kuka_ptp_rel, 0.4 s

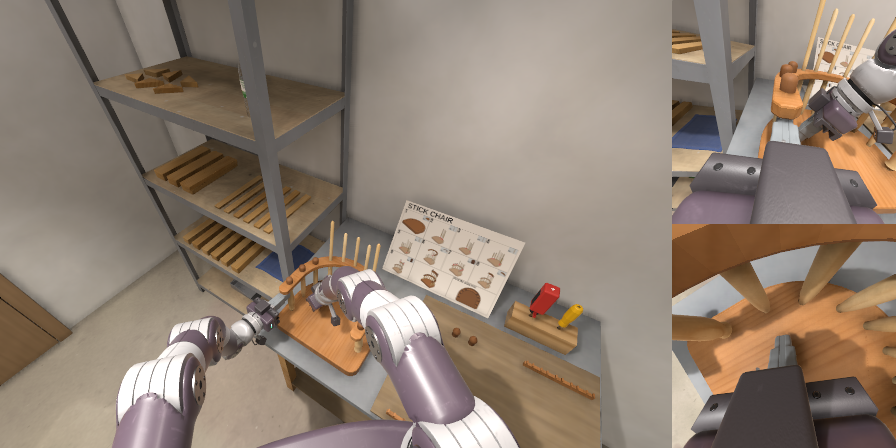R joints -9 83 28 37 44 9 -59, 611 -77 833, 41 17 -90, 42 -91 2, 0. L joints 0 95 23 44 -54 -74 15, 600 23 927, 64 -77 -9, -77 -64 1, 0. Torso joints 890. Base. Camera 18 -14 1771, 71 -16 -68, -22 -98 0

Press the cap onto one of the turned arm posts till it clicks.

R: PTP_REL {A1 -0.07, A2 0.04, A3 -0.10, A4 0.10, A5 -0.06, A6 -0.08, A7 0.10}
L: PTP_REL {A1 -0.06, A2 -1.72, A3 0.81, A4 1.33, A5 0.17, A6 -0.26, A7 -0.34}
